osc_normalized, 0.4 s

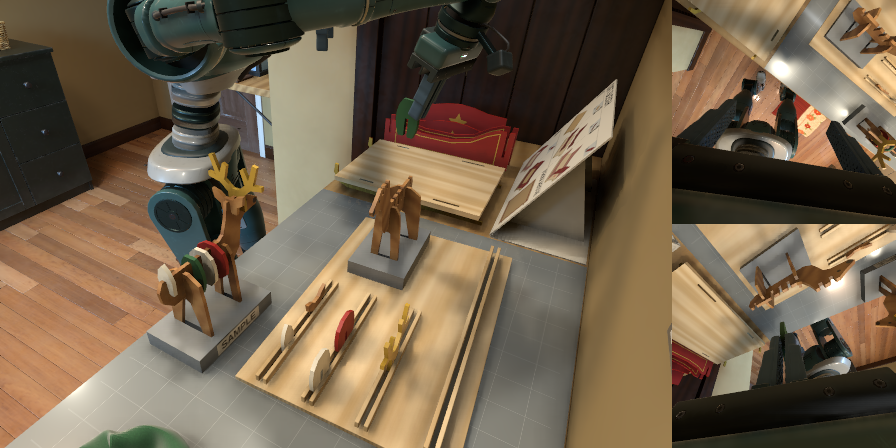R 456 -262 312, -27 21 -94, -62 -78 1, 5. L 285 -51 374, 0 0 -100, 0 -100 0, 110. Base. Camera 373 -945 543, -5 83 -56, 100 8 2

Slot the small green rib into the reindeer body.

[0.049, 0.108, -0.473, 0.001, 0.005, 0.377, 1.00, 0.000, 0.000, 0.000, 0.000, 0.000, 0.000, -1.00, 0.000, 0.000, 0.000]
